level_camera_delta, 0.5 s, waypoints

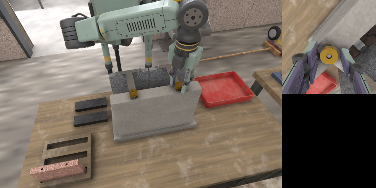R 118 426 420, 0 100 0, -80 0 60, 37. Base. Camera 711, -3 75 66, 100 4 0

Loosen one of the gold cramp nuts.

R500500500500621500500 B500500500
